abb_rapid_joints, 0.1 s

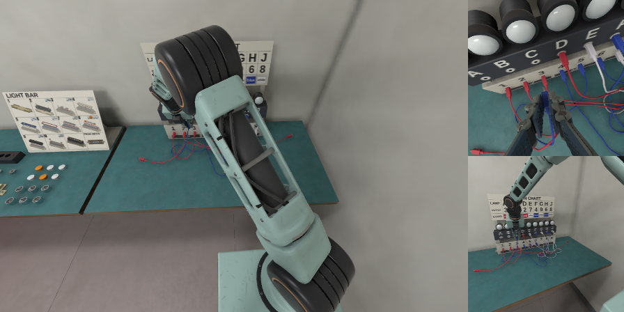R joints -38 42 -8 83 -20 34 52, 644 300 180, 48 -3 -88, -7 -100 0, 11. Torso joints 356. Camera -3 130 708, 64 -4 -77, -6 -100 0
MoveAbsJ [-38.3,41.8,-8.5,83.3,-20.4,33.7,52.3], vmax, fine, tool0;
g_MoveTo 10.9;
Set_torso [355.9];

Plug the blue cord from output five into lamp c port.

MoveAbsJ [-35.4,44.7,-6.8,79.1,-20.6,33.0,47.7], vmax, fine, tool0;
g_MoveTo 5.5;
